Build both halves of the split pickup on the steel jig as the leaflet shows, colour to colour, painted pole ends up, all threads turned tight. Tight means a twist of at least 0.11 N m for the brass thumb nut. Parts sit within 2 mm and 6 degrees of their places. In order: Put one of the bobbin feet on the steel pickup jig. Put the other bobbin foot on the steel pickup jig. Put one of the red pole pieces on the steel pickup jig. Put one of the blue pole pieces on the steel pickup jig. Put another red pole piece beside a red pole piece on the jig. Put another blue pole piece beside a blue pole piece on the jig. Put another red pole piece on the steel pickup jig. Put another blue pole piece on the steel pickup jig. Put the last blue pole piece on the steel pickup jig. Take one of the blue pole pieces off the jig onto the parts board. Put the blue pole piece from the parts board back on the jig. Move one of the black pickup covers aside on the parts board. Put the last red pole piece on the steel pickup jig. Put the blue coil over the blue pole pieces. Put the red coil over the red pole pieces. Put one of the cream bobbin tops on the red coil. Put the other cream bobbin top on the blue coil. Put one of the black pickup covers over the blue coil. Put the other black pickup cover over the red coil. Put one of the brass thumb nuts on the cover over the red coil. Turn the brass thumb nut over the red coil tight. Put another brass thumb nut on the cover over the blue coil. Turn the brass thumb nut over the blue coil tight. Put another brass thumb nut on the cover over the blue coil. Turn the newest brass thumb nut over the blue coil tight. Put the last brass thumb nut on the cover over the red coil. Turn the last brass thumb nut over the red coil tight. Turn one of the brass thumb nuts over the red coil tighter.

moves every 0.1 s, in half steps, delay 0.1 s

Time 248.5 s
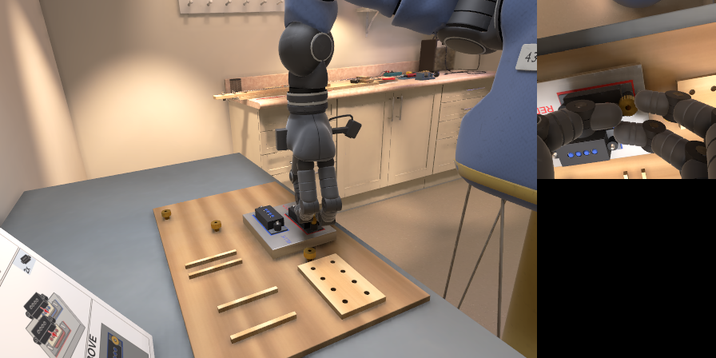C522 R514570376500600500510500401001t500484659i515517661m485499655e482440469

R504500500500592502500
R504500500500592500500e498508510
R504500500498592500500t500512492i500485492
R504500500500566500500t500506497i500493497
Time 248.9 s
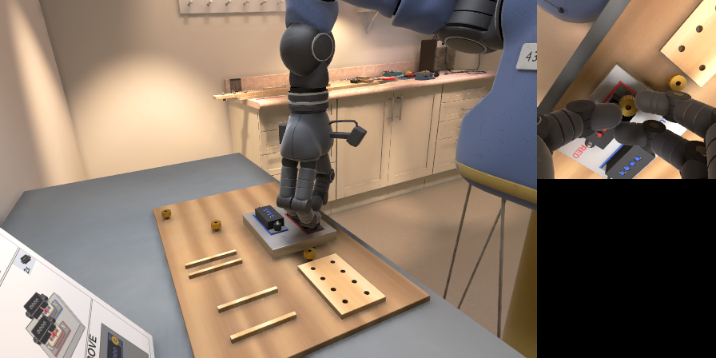C522 R515570377500600500443500418001t500484659i515517661m485499655e482441470

R502498498500526500500t500499500i500500501m500501500
Rt500498500i500502500m500502500
R500496498t500497500i500504500m500504500
R500496496500472500500t500496500i500505500m500505501e504494502
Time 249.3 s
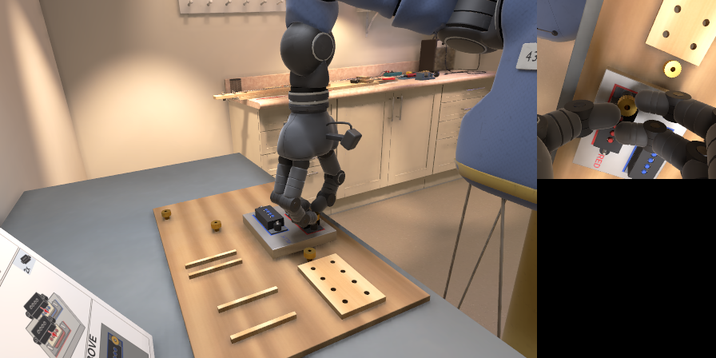C522 R515570377500600500428500431004t500482659i515517662m485500655e482443471

R500496496500434500500t500495499i500504499m500513502
R500496494500412502500i500500499m500514503
R500496494500406502500t500501500i500498499m500512504e502496498
R502496492502406500500t500502500
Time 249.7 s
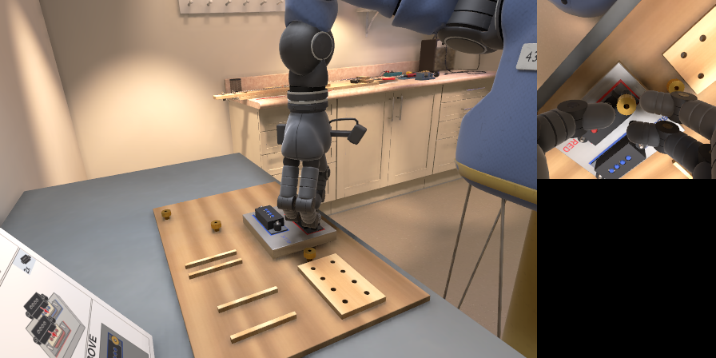C522 R514569376500600500470500404017t500477658i515521661m485513657e482441470

R504496492502408500500
R504498494500408500500m500502501e502496500
R504498494500408500500
R504498494500406500500
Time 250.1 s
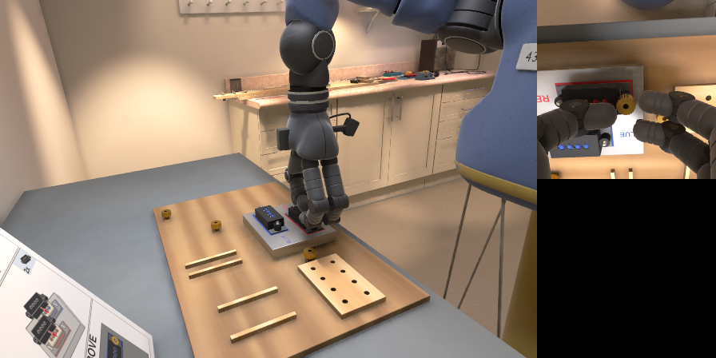C522 R515569375500600500548500412017t500480658i515519660m485518660e483439468

R504500494500404500500i500499500e500500500
R506498496500404500500
R508496496502404500500e500496496
R508498498500404502500e504494494
